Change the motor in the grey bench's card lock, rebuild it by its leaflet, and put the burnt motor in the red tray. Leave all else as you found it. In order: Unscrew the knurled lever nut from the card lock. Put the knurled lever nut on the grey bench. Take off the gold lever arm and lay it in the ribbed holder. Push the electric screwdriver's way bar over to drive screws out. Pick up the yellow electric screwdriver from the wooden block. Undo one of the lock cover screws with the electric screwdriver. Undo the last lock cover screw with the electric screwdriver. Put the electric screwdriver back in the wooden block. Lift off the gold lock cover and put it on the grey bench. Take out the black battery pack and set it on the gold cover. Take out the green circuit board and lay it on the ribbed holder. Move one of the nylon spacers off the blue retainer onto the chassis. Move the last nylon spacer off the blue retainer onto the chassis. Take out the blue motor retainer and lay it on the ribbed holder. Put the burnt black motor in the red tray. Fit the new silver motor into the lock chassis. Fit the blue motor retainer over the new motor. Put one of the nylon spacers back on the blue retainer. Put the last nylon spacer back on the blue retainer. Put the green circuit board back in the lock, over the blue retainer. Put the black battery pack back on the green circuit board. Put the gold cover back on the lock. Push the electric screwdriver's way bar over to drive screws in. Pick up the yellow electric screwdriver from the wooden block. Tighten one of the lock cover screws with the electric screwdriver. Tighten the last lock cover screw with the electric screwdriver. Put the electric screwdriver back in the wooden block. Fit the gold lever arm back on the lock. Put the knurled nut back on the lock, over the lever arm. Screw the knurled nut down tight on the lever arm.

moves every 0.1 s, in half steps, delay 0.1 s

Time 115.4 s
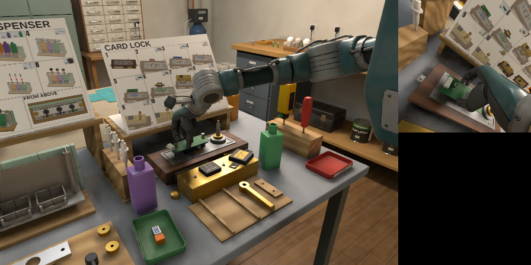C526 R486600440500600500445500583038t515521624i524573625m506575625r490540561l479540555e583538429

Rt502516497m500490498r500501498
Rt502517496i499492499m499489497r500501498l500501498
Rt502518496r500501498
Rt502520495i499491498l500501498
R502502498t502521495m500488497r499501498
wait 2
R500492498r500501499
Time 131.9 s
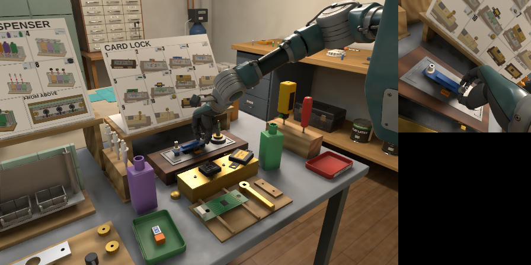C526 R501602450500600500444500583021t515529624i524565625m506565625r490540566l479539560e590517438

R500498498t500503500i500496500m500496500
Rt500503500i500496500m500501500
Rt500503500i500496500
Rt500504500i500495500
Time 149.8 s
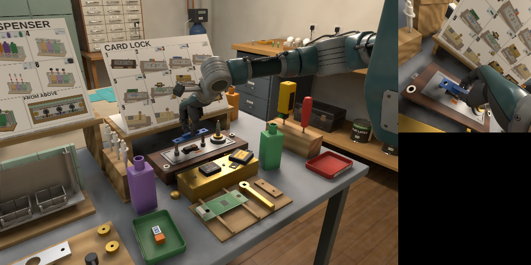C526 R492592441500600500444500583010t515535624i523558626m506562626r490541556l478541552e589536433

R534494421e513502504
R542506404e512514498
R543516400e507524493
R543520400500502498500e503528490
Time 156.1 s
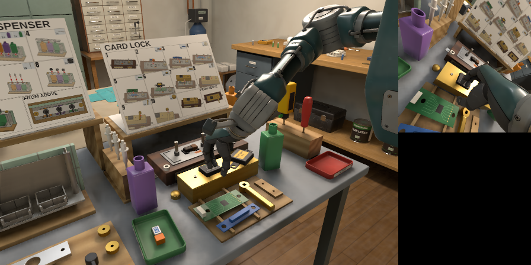C526 R508599404500600499446501584033t515523625i523570626m506571625r490540566l479539559e581518433

R456492597e513484508
R454494597500498500500
R456500595500498500500
R456506593e496510497
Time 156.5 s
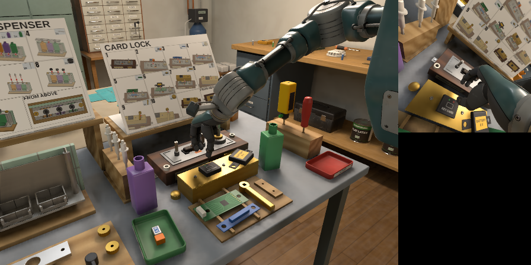C526 R499597424500600500445501584033t515523625i523570626m506571625r490540566l479539559e583515435

R464520577e487516492
R473534556e487526490
R486540528e487530490
R493536509
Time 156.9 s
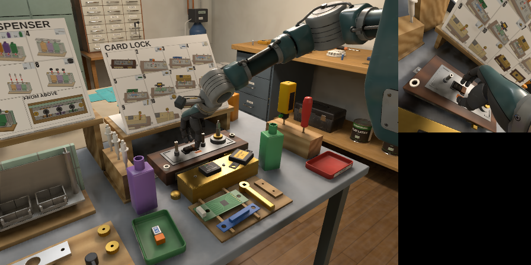C526 R492601441501600499445501583033t515523625i523570626m506571625r490540566l479539559e582518434

R497522496
hold
hold
R498498498t500504500i500497500m500498500
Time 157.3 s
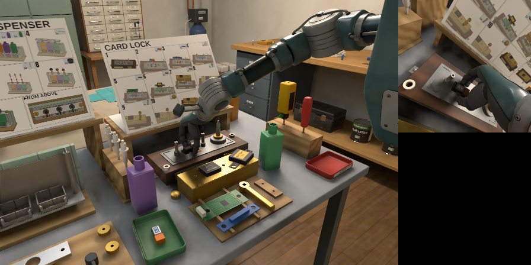C526 R491606443500600500445500583033t515523625i523570626m506571625r490540566l479539559e581521433

R496496499t500508500i500494500m500495500
R496494497500498500500i500494500
Rt500506500i500494500m500495500
R500498498t500506500i500493500m500495500
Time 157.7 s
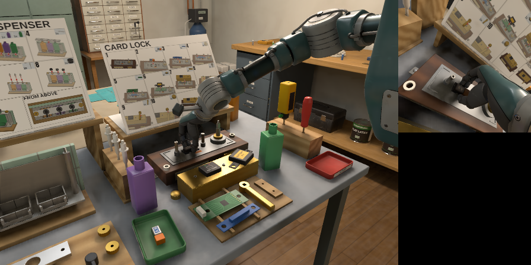C526 R491605443500600500444500583022t515529625i523566626m506567625r490540566l479539559e580521433

Rt500505500i500493500m500495500
Rt500501499i500499499m500495500
Rt500506498i500495498m500499499
R501496496t501512496i499493497m500497498r500501499l500501499
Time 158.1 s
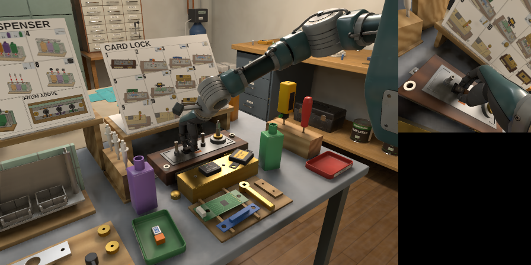C526 R490605443500600500444500583017t515531625i524562627m506563626r490540566l479539559e580521433

R501490496t502517495i499490497m500495497r500500497l500500497
R500484498t502517495i498489497m500493497l501500497
R500482498r500500497l501500497
Rr500500497l501501497
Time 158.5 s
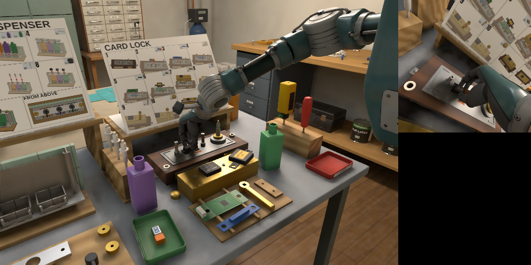C526 R491604443500600500444500583015t515533625i524562626m506563625r490540563l479539557e581520433

Rr500500497
hold
Rr500500497l500500498
R499494496
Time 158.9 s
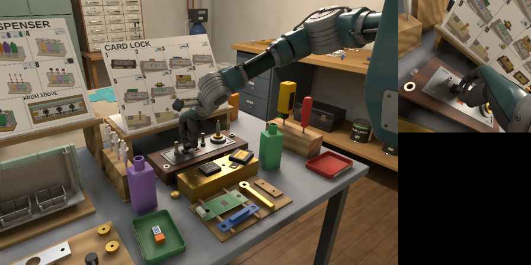C526 R491602443500600500444500583015t515532625i524562626m506563625r491540560l479540554e581519433

R501474496
R502448498r499501498l500501499e507466507
R506418499e511446511
R512398498500502500500e522438515
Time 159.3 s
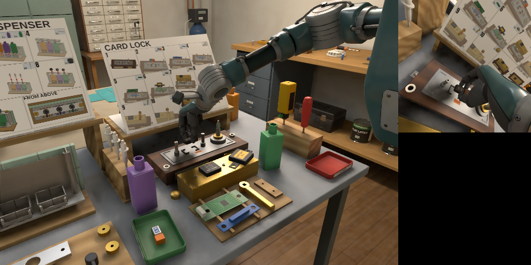C526 R491595443500600500444500583015t515532625i524562626m506563625r490540558l479540552e582516434

R524390497r500501499l500501499e534434516
R533392494e540436515
R548396494e552436515
R561406492r500502499e562438514
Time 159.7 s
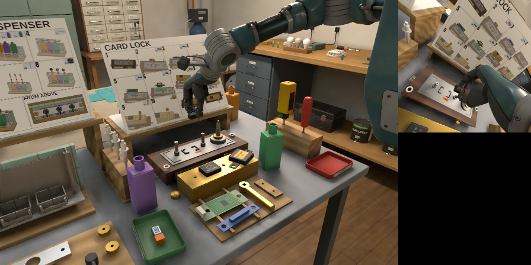C526 R496573442499600500445500583015t515532625i524562626m506563625r490541557l478542551e589502437

R580426492500502498500
R595444490
R607466488
R611486487
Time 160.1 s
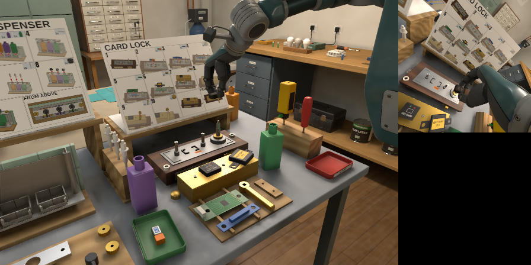C526 R513559441500600500445500584015t515532625i524562626m506563625r490543556l478542551e604492440

R611504487e603498505
R611516485500502500500e603504499
R609526486e604514494
R607534486e606524490
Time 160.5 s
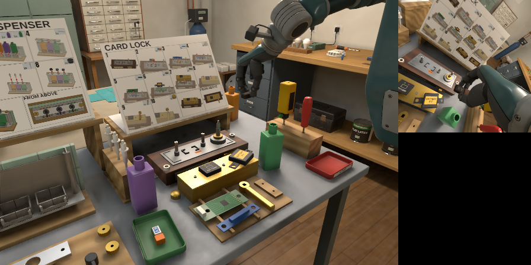C526 R537560439499600500446499584015t515532625i524562626m506563625r490543556l478542551e626491441

R605540486e607530484
R603542486e608532476
R601544487e604536466
R599548485498502500500t504517495e609536457
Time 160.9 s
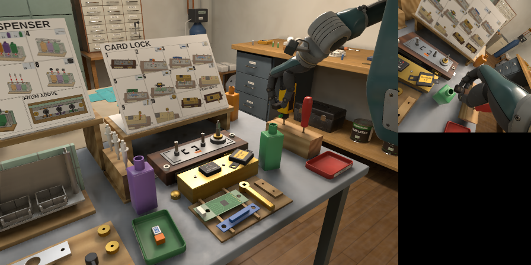C526 R559568437499600500446499584015t515532625i524562626m506563625r490543556l478542551e648496438

R597552485
R595554488
R591560488e600550430
R585566489500502500500e589546424
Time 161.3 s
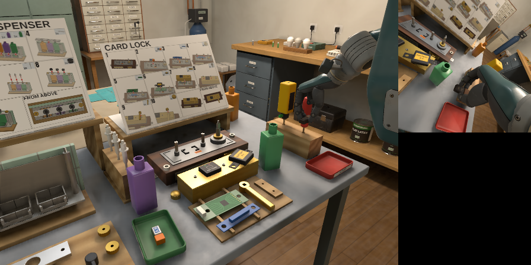C526 R580580435499600500447500585015t515532625i524562626m506563625r490543556l478542551e669504428

R580574492e575538426
R572582493
R558590492
R544592494500502500500
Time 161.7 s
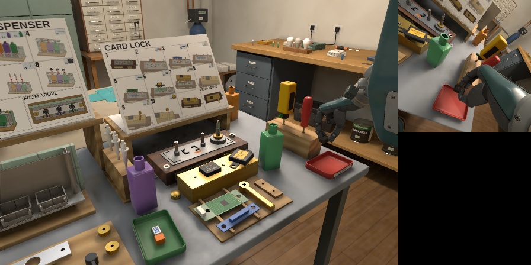C526 R596596434500600500447500585015t515532625i524562626m506563625r490543556l478542551e684512414

R526578497
R512558496
R503530496
hold
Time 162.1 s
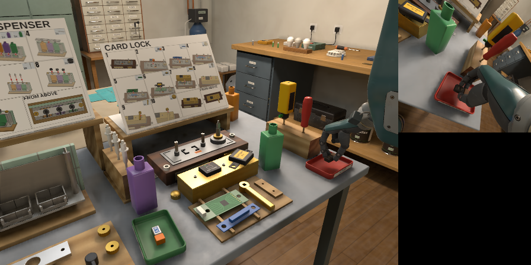C526 R601611433500600500448500585015t516532625i524562626m506563625r490543556l478542551e684516414

R500498498
hold
hold
hold
hold
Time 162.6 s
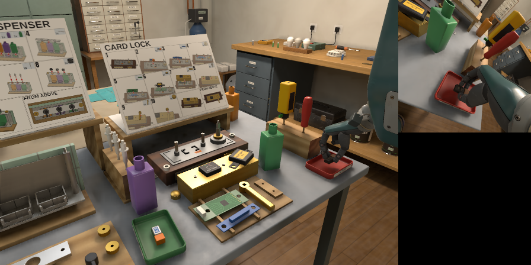C526 R601612433500600500448500585015t515532625i524562626m506563625r490543556l478542551e683516415

R498498498
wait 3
R500514498
R500528498
R500530498e493516505
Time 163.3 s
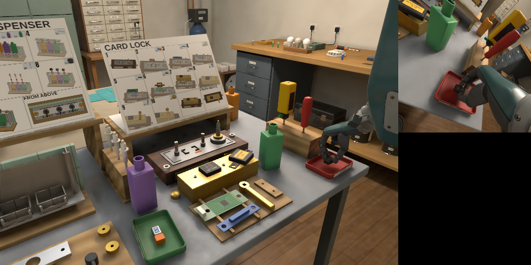C526 R601613433500600500448500585015t515532625i524562626m506563625r490543556l478542551e683517415

R497520496
R499508496
hold
hold
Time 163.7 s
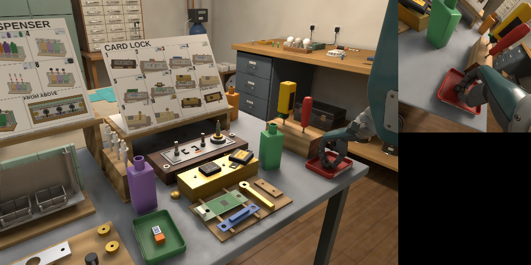C526 R601617433500600500448500585015t516532625i524562626m506563625r490543556l478542551e681519417

R500500498
R500502498t502516495
R500504498
R498504498
R500498498
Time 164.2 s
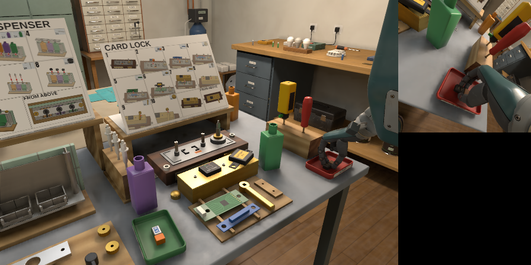C526 R601617433500600500448500585015t515532625i524562626m506563625r490543556l478542551e681519417

R500498498
hold
hold
hold
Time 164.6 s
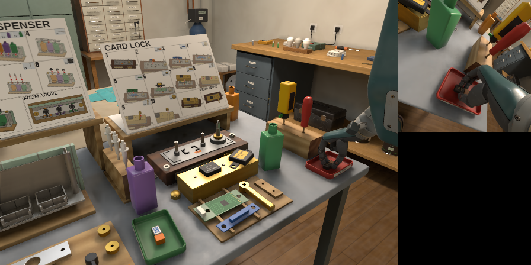C526 R601617434500600500448500585015t515532625i524562626m506563625r490543556l478542551e681519417

hold
Rt502512497i499492498m500496499
Rt501504499i500497499m500498499
Rt500499500i500501500m500501500
Rt500499500m500501500
Rt500498500i499502500m500502500
Rt500498500i500502500m500502500
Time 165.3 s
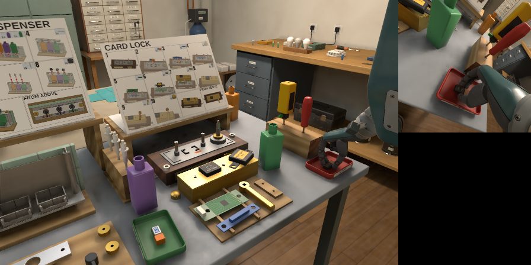C526 R601617434500600500448500585019t515530625i524564626m507565625r490543556l478542551e681519417

Rt500494500i500507500m500506500r500499501l500499501
Rt500493499i500508499m500507500r500499502l500499504
Ri499506499m500505500r500498506l500499503
Rm500501500r500499504l501498506
Rt500499500i499500500r500497504l500500503
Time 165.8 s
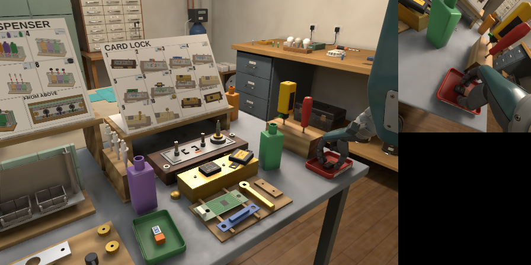C526 R601617434500600500448500585032t515524624i524571625m507571625r490542558l478541554e681519417

Ri500499500r500498503l500500503
Rr500499503l500500502
Rr500500502l501499502
R497496496r500500502
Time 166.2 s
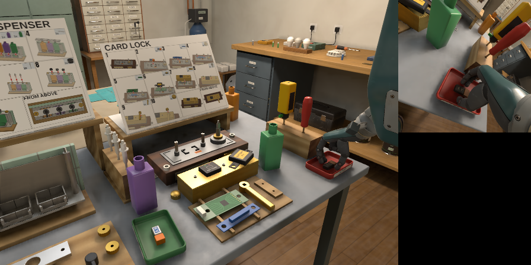C526 R601617434500600500448500585033t515523624i523571625m507571625r490539564l478540558e681519417

R497484496r500501502
R500474498l500500501
R500480498
hold
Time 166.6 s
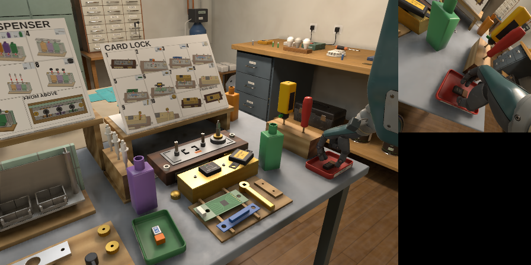C526 R601614433500600500448500585033t515523624i523571625m507571625r490540566l479539559e682518416

R498498498
hold
R497496496
R486484486500494500500
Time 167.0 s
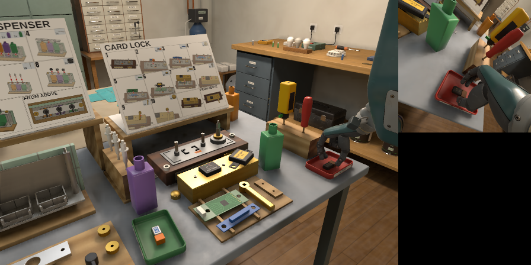C526 R601614434500600500448500585033t515523624i523571625m507571625r490540566l479539560e683518415

R470472472500488500500
R447472452502482500500
R429480435500478500500
R417490424500474500500e433528555
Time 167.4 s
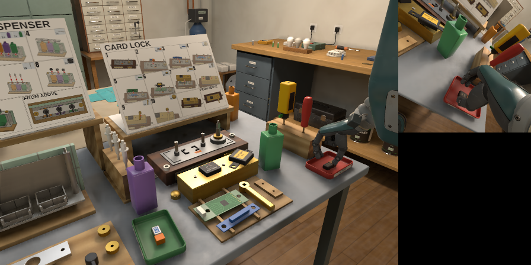C526 R593609427500600500440500580033t515523624i523571625m507571625r490540566l479539560e681518417

R413494425500470500500e419530559
R413496425500468500500e411532556
R415496424500468500500e406534549
R415496424500468500500
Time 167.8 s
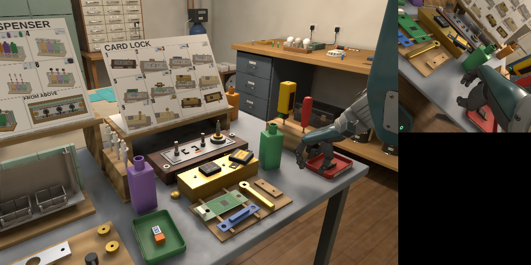C526 R575608412500600500425500566033t515523624i523571625m507571625r490540566l479539560e664525429

R414496427500466500500
R410498431500464500500e387526531
R409498433500464500500e382516526
R407498438500464500500e383510517
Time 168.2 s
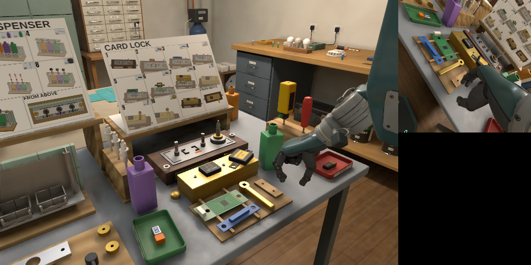C526 R556608397500600500411500545033t515523624i523571625m507571625r490540566l479539560e642532437

R403498440500464500500e382504509
R402498444500464502500e385496503
R400496447500464502500
R399498451500464500500
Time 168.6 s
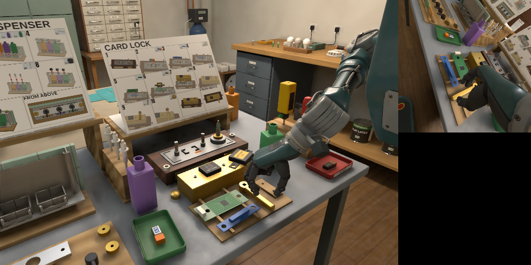C526 R536607385500600500402500521033t515523624i523571625m507571625r490540566l479539560e616533440

R397498455500464500500e393478484
R396498459500464502500e396470479
R394498461500466502500e400468473
R392498464500468500500e401466465
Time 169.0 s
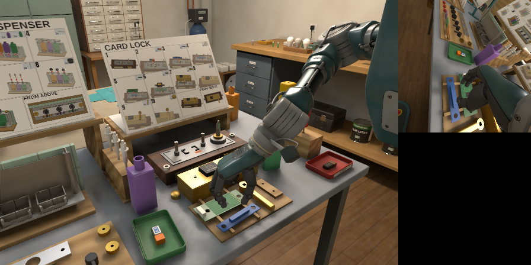C526 R514607376500600500400500495033t515523624i523571625m507571625r490540566l479539560e593529437

R393498466500468500500e402464456
R391498466500470502500e409472451
R391502466500472502500e425504447
R393506468500474502500e438536444
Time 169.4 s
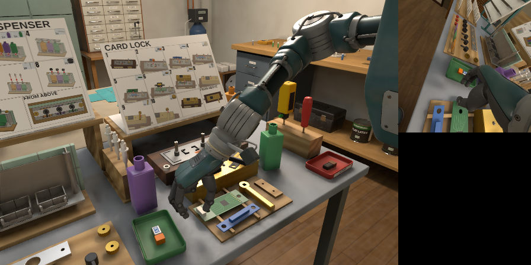C526 R492606369501600500404501473033t515523624i523571625m507571625r490540566l479539560e573522428

R403516470500476502500e454558443
R433528479500482502500e474566453
R466536488500490502500e492560469
R492526497500496502500e502538486
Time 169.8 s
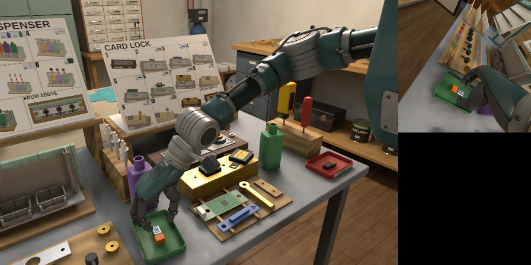C526 R474610363501600500409501459033t515523624i523571625m507571625r490540566l479539560e562531417

R500510500
hold
hold
hold
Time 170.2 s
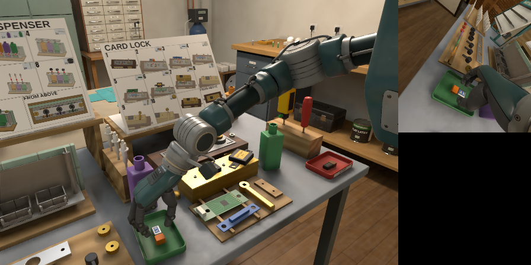C526 R474612364500600500409500458033t515523624i523571625m507571625r490540566l479539560e562536415

hold
R504500497
R506500497
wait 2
R502500500
